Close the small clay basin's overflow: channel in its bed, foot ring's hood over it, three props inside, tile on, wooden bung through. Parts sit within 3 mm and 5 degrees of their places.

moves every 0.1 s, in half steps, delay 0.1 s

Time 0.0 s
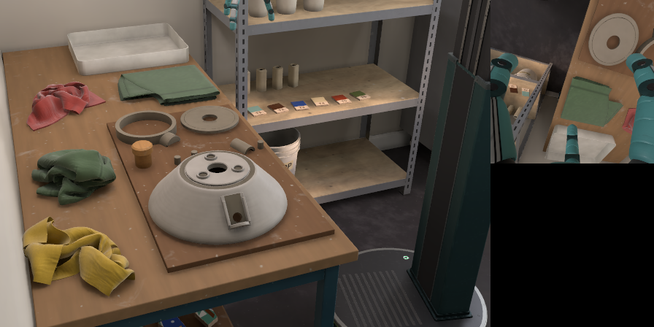C530 R500639712500600500401500487148t500416653i573542653m427542653e539561681

hold
B504500505
B514500517
B529501534
R490504494 B542502550
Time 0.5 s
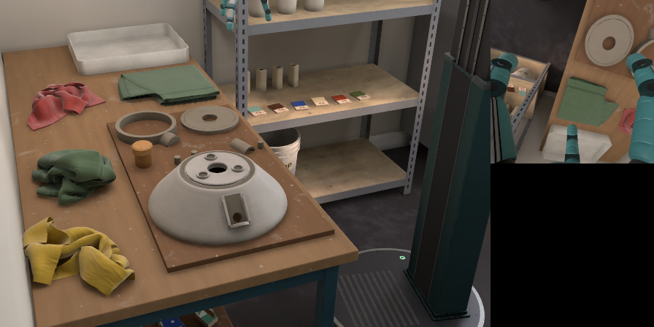C530 R494638706499600500402499482148t500416653i573542653m427542653e531561676

B552503562
B558503568
R495502493 B559504569
B557504567
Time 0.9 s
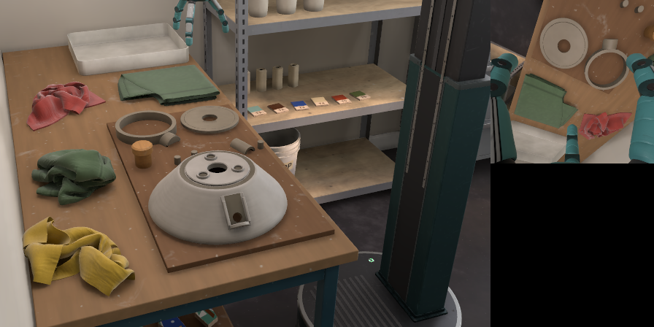C530 R458640671500600500407500463148t500416653i573542653m427542653e504561649

B551503560
B541502546
B528501533
R505498507 B514501517
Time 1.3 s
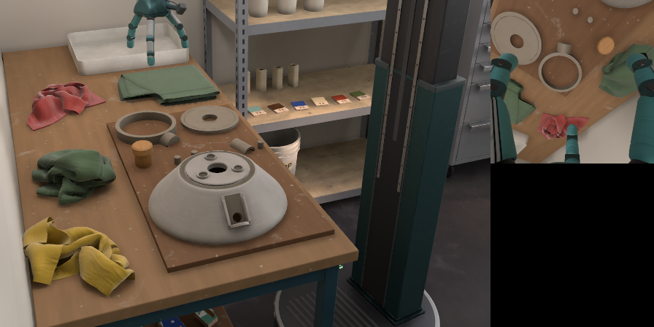C530 R439640640501600500413501450148t500416653i573542653m427542653e487561626

hold
R509494512
hold
hold
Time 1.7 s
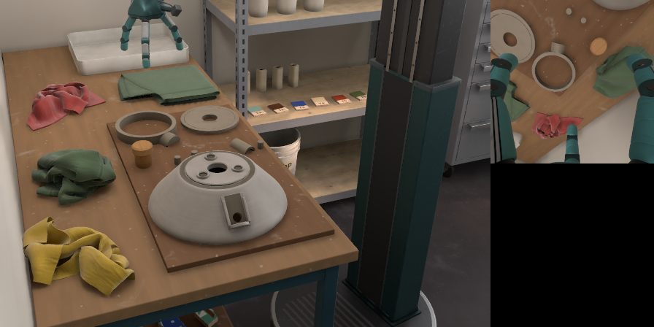C530 R440639640500600500414500449148t500416653i573542653m427542653e486561626

hold
hold
hold
hold
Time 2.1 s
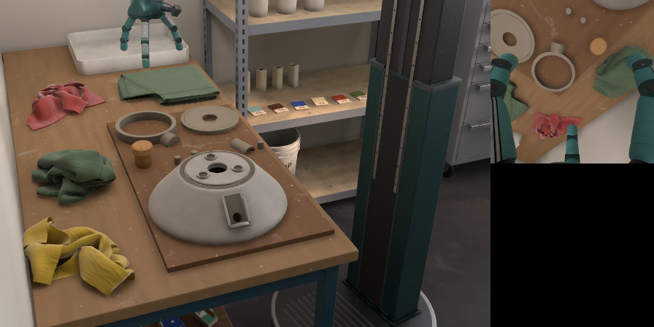C530 R438639639500600500414500449148t500416653i573542653m427542653e486561625

hold
hold
R503504499500484496500t500504500i497498500m503498500 B500500500
R507508499500468488500t500509500i492495500m508495500
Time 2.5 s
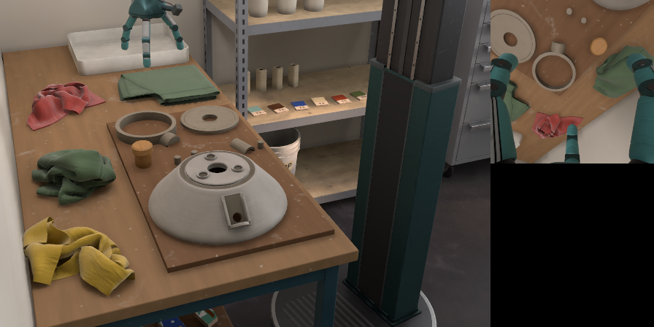C530 R439639640501600500416501446148t500417653i572542653m428542653e486562625

R514514503499450481500t500512500i490494500m510494500
R519516506502438476500t500510500i491495500m509495500e505554482
R522518510504434472500t500507500i491495500m509495500e514568476
R525518509505436471500t500505500i491495500m509495500e521586475
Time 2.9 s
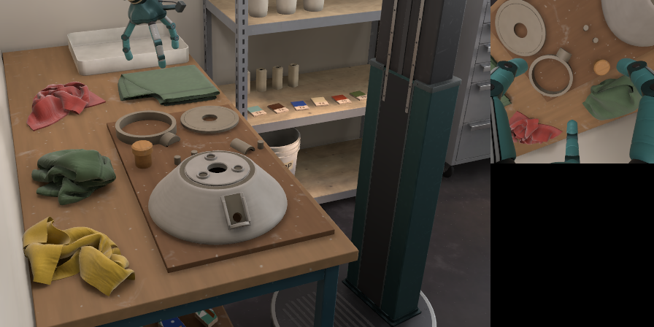C530 R443642641517598505446513417123t500430653i560535653m440535653e488572621

R528518507507438472500t500505500i491495500m509495500
R532516504509442473500t500506500i491495500m509495500
R539514504510448478500t500507500i490494500m510494500
R545508502510452483500t500508500i490494500m510494500
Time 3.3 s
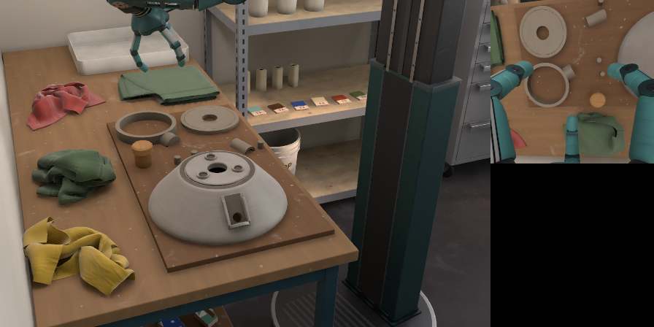C530 R450645643530593521489525404101t500437653i549528653m451528653e497594616

R556506499509458489500t500508500i490494500m510494500
R561502498508466498500t500508500i490494500m510494500
R565502498507470504500t500508500i490494500m510494500
R567500499504470509500t500508500i489494500m511494500
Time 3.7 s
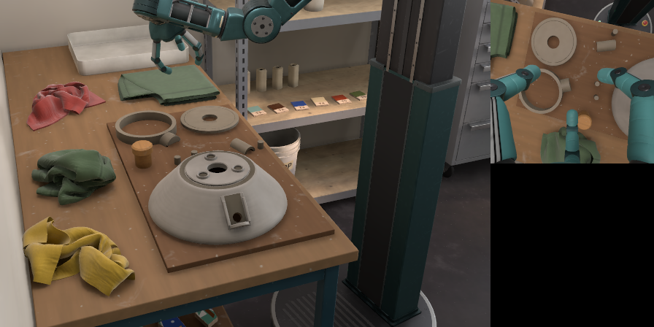C530 R463646644526590534516531406076t500447653i537522653m463522653e514616613

R570498498503470515500t500511500i491495500m509495500
R573498500503470520500t500512500i495497500m505497500
R580496502501466526500t500512500i497498500m503498500
R581492503502462529500t500502499i497498499m503498499
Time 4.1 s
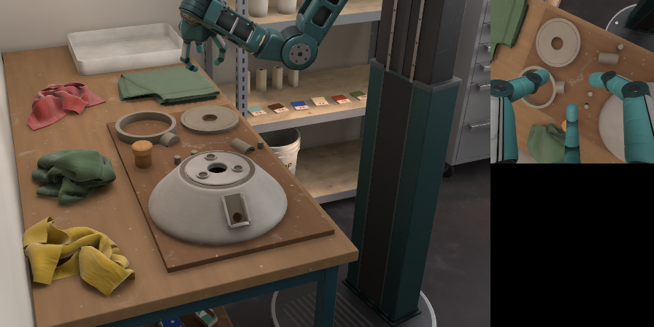C530 R475646644508592539531535411056t500459653i529517653m471517653e532628613

R588490504506454531500t500508497i487493495m513493495
R589490502507450529500t500503500i499500500m501500500
R573492500507456520500t500504501
R551494499507468511500t500502501
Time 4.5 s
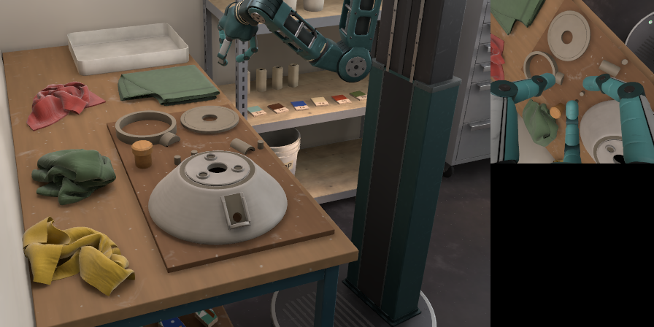C530 R494644644472588538552547429045t500466652i525514652m475514652e574637619

R526498499504484505500
R505502498502494501500
hold
hold
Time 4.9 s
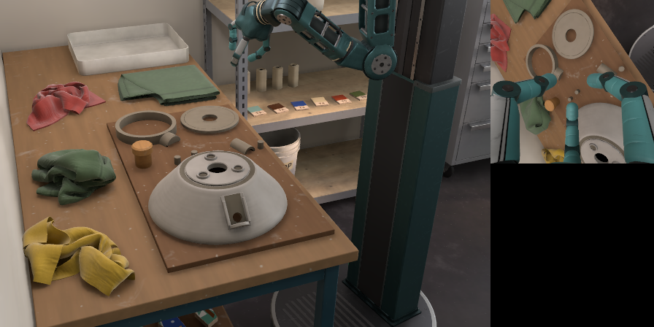C530 R497644644467587538556550434047t500467652i527516653m473516653e582637620

hold
R502504501
R502514501e498514499
R500526500e498528499
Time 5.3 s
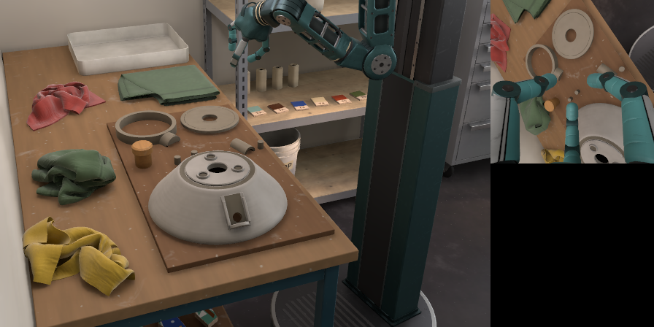C530 R497645644467587538556550434047t500467652i527516653m473516653e582638620

R500536500e497540501
R498544499e500542500
R500552500e504542500
R502552501e506540501
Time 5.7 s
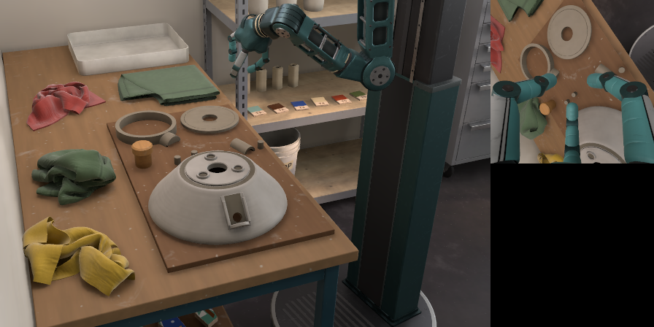C530 R497654644468587538556550434047t500467652i527516653m473516653e582646620

R502546501e503542499
R500542500e498544499
R498542499e497544501
R498542499e498542499
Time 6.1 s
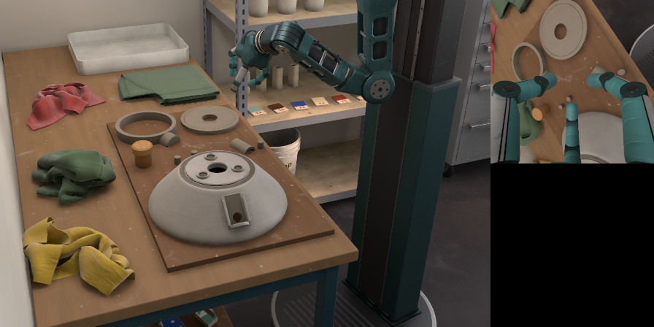C530 R498663644468587538556550434047t500467652i527516653m473516653e583653620

R500540500e498542499
R500542500e498542499
R500544500e500542500
R500542500e498542499
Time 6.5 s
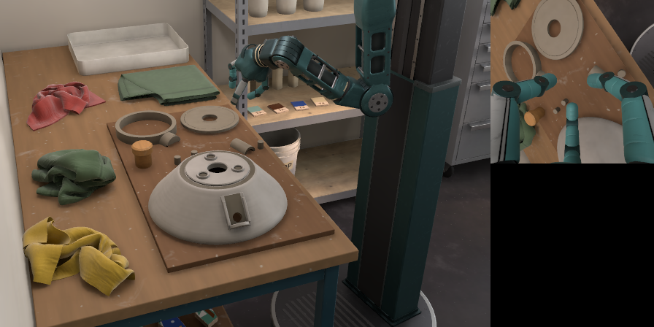C530 R497672644468587538556550434047t500467652i527516653m473516653e583662620

R500542500e498544499
R500542500e498544499
R500544500e500544500
R500542500e498544499
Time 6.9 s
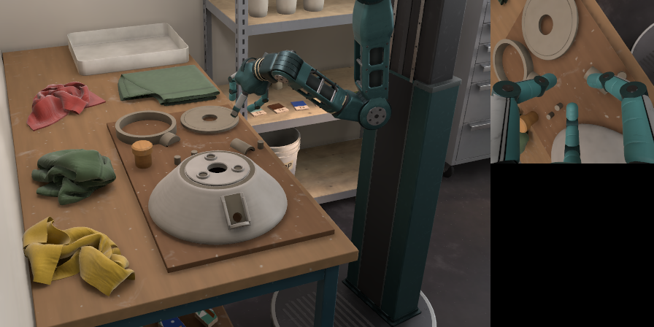C530 R497683644468587538556550434047t500467652i527516653m473516653e583674620

R500544500e500544500
R500542500e500542500
R500542500e500542500
R500540500e498542499
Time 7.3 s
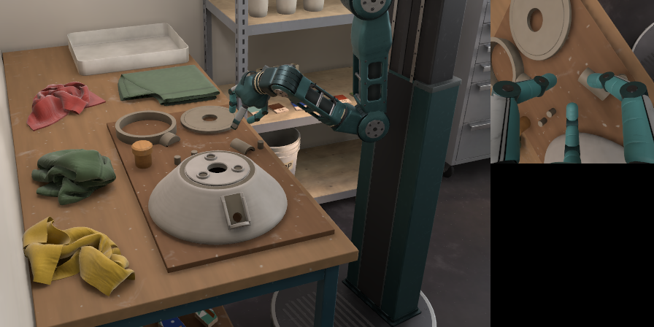C530 R497692644468587538556550434047t500467652i527516653m473516653e583683620

R500538500e496542500
R500528500e491542500
R500518500e492530498
hold
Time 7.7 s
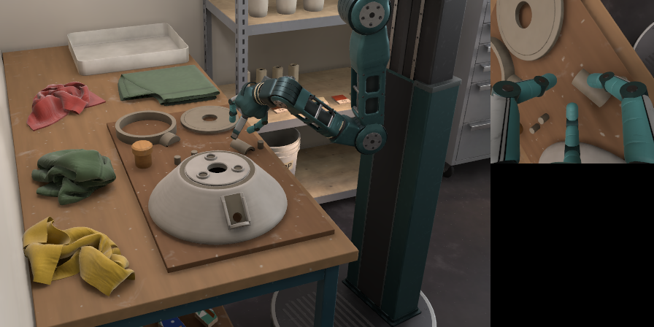C530 R497698644468587538556550434047t500467652i527516653m473516653e581692620

hold
hold
hold
R500502500495498493500t500498500i503502500m497502500
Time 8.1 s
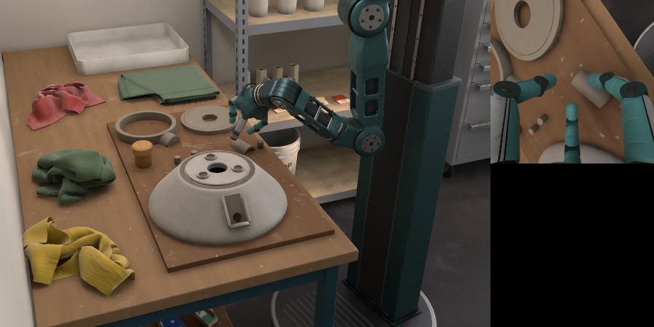C530 R497698644468587538556550434047t500467652i527516653m473516653e581692620

R499502502487496486500t500492500i507504500m493504500
R496502502481494480500i507504500m493504500
R496502502478492478500
R496502502475492475500
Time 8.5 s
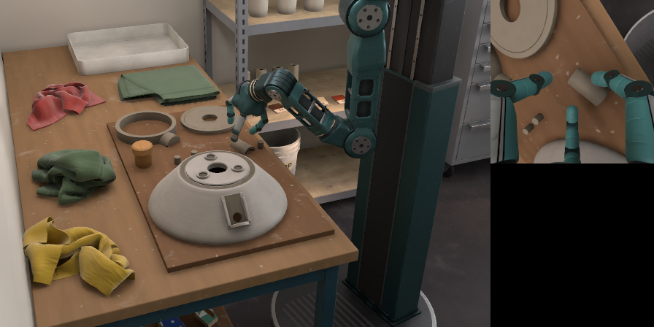C530 R497699644478594526564534431062t500460652i534520653m466520653e572692618

R498502503475492475500
R498502503474492476500
R496502502475492479500
R496504502480492482500
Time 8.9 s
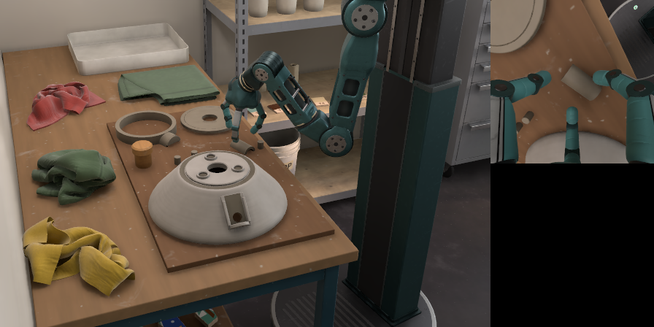C530 R497699644494600507572509431064t500460652i535520653m465520653e558691620

R499504502485494487500
hold
hold
hold
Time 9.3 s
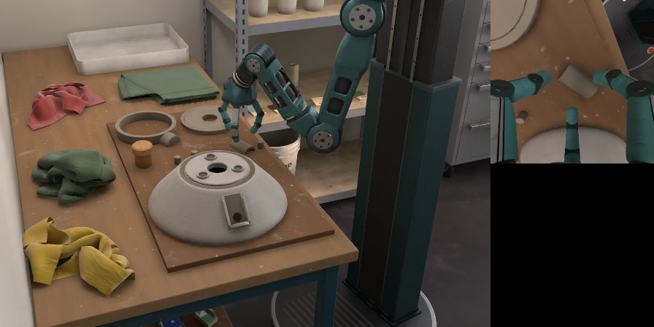C530 R497700644500600500574500433064t500460652i535520653m465520653e554690622

R500510500
R500520500
R500530500
R500536500
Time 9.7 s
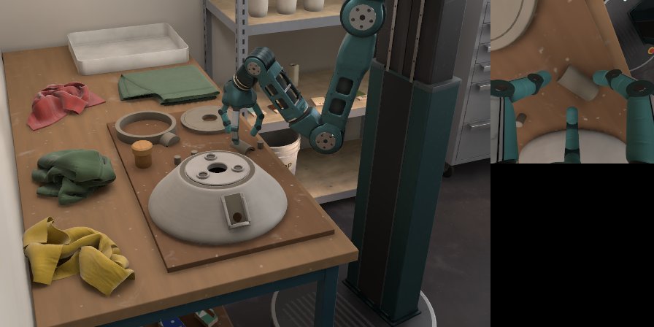C530 R497704644500600500574500433064t500460652i535520653m465520653e557691622

R500530500
R500520500
R498510499
hold
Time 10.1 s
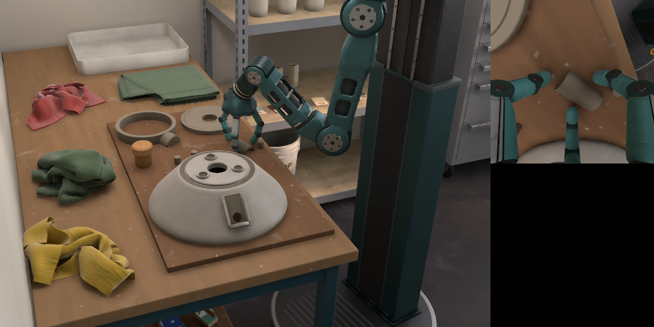C530 R497708644500600500574500433064t500460652i535520653m465520653e561691621

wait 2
Ri492495502m508495502
Ri493496502m507496502
Ri492495501m508495501
Ri490494499m510494499
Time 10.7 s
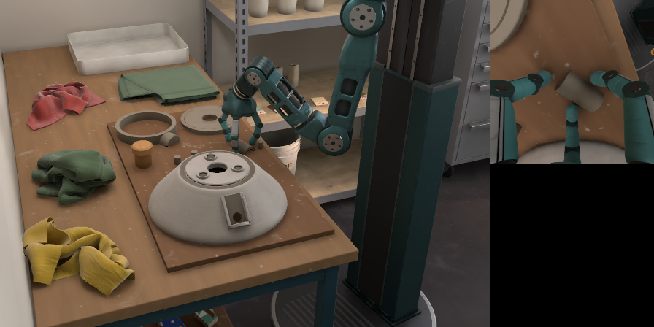C530 R497708644500600500574500433055t500460652i529517655m471517655e561691621

Ri489494499m511494499
Ri489494498m511494498
Ri489494498m511494498
Ri488493497m512493497
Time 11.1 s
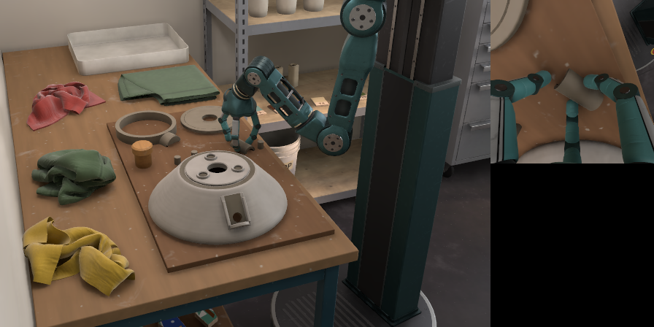C530 R497708644500600500574500433045t500460652i523513655m477513655e561691621

hold
Rm512493496
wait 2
R500498500
R500488500e502484501
R500470500e503466499
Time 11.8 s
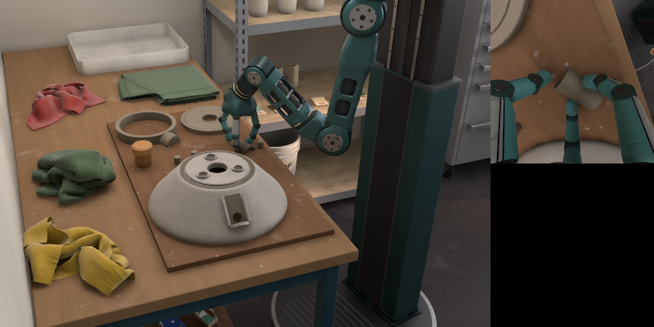C530 R497707644500600500574500433045t500460652i522513656m478513656e560690621

R500454500e500456500
R502444501e492454502
R500448500e492456502
R500458500e497458501
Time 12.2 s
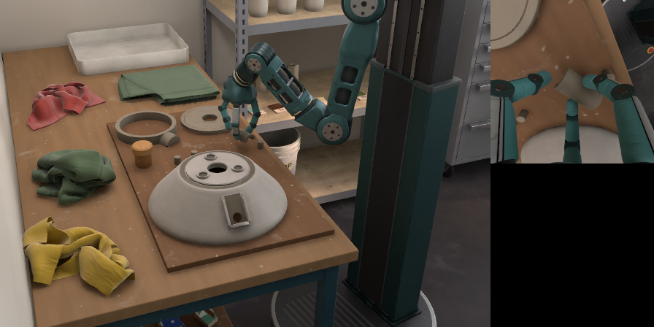C530 R497696644500600500574500433045t500460652i522513656m478513656e559681621

R500462500e500460500
R500460500e500460500
R500460500e500458500
R500468500e505458498
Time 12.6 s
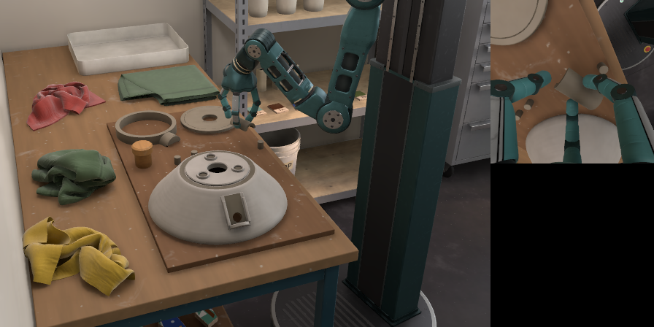C530 R497688644500600500574500433045t500460652i522513656m478513656e559672621

R500484500e508472498
hold
hold
hold
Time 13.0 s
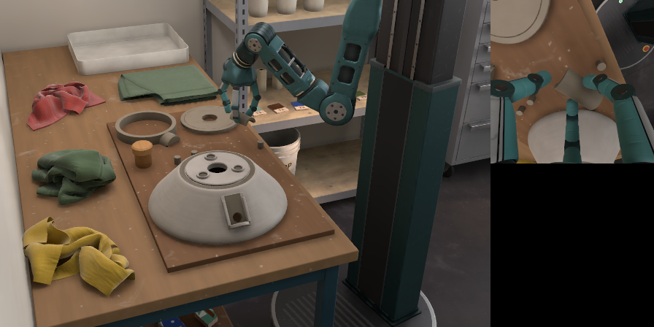C530 R497686644500600500574500433045t500460652i522513656m478513656e561669621

hold
R494496487494510506500
R486492472486520513500
R480488450479532520500
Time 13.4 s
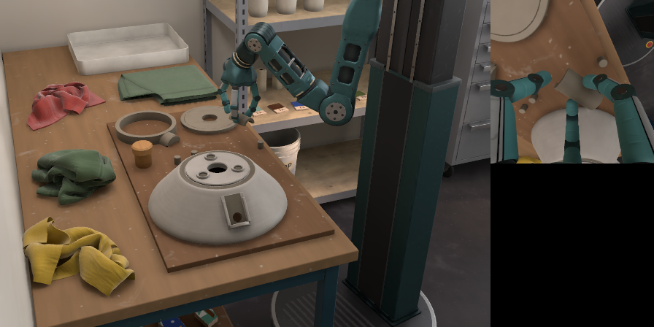C530 R495685641496600496569500428045t500460652i522513656m478513656e561669621

R479484433475538525500
R480480417474540526500
R484476410474538526500
R488476408474536526500
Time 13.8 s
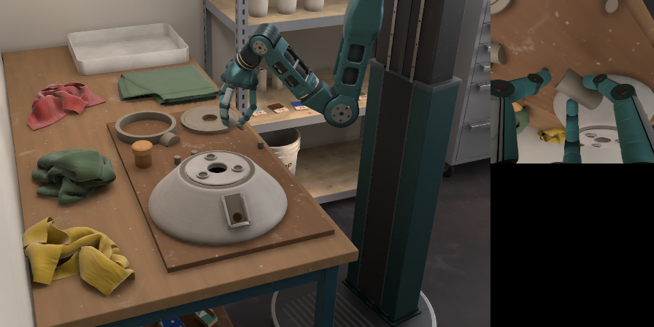C530 R491681625474595482547496412045t500460652i522513656m478513656e564669618

R490476409473534528500
R490476412471534527500
R491474414472532525500
R489474418472532525500
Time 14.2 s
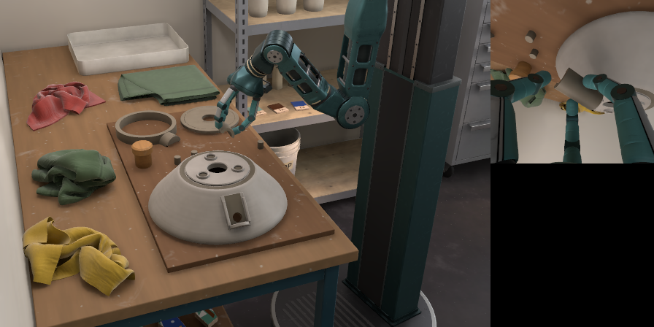C530 R488676605450583474526485404045t500460652i522513656m478513656e568670617

R489476422472530525500
R486478428472530525500
R485478429470530524500
R485478429469530526500
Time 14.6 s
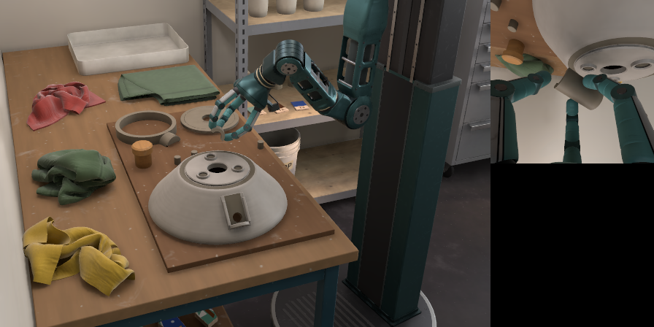C530 R486671591432568472510471405045t500460652i522513656m478513656e569670617

R484478431469528526500
R484480431467528525500
R487482430467528525500
R490484432467528522500
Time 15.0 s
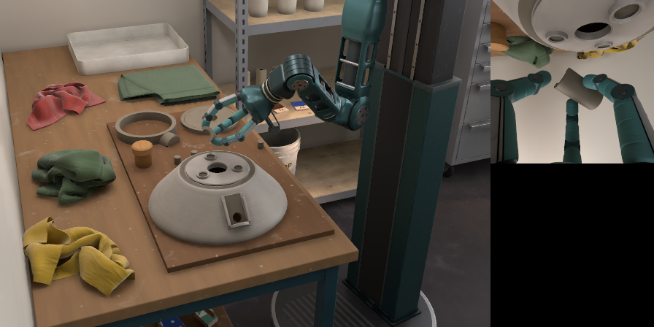C530 R482666576416548475498451413045t500460652i522513656m478513656e567669614

R492484433465528521500
R495488433465528521500
R496490434466528520500
R500494436465528517500
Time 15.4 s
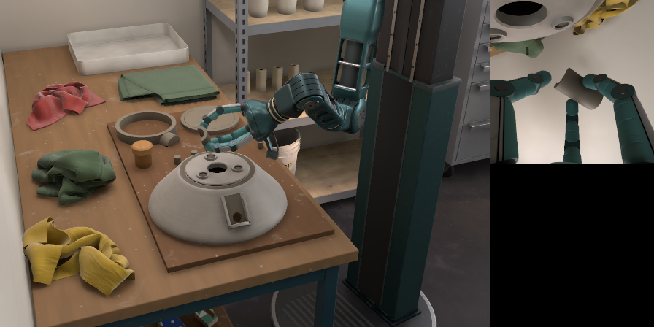C530 R480662560404526487490428431045t500460652i522513656m478513656e563668604

R503498437463530516500
R507502439463530513500
R509504440464530511500
R511510444463532509500
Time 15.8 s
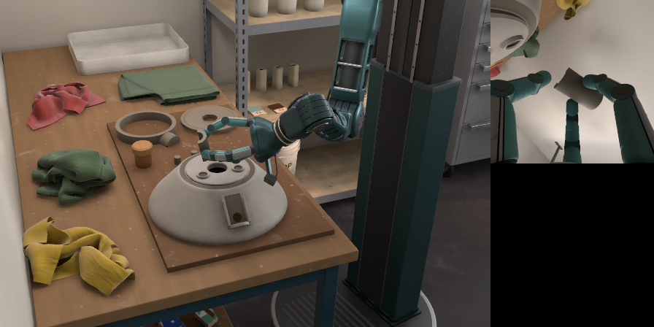C530 R481662548401515503485412456045t500460652i522513656m478513656e560665593

R512514447464534507500
R513520452464536503500
R516524456464536498500
R517530462466540495500
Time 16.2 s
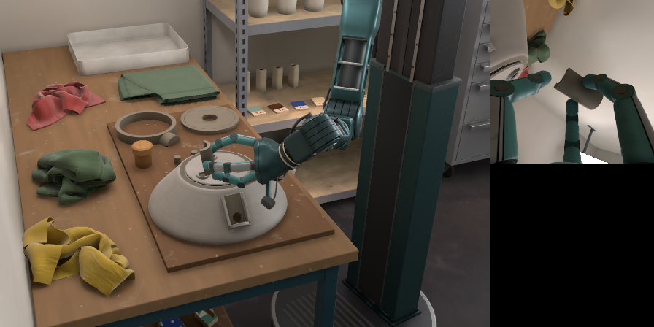C530 R485667538405516525480403485045t500460652i522513656m478513656e557659580

R519534467468544491500
R523538472468548487500
R525542477470552480500
R526546483473556475500
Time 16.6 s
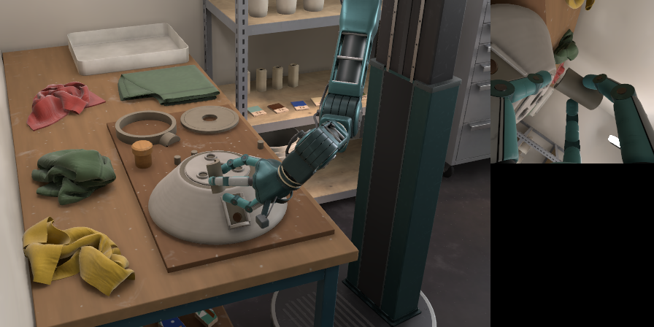C530 R490675532421532551471405515045t500460652i522513656m478513656e553650566

R528548488476560470500
R528548495478560467500
R525544500481556469500
R517536503486546476500
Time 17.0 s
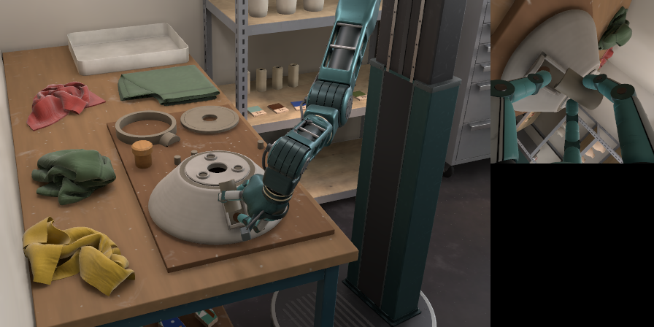C530 R496685531453554570464416540045t500460652i522513656m478513656e545640559

R511526501490532485500
R506514501493516492500
hold
hold
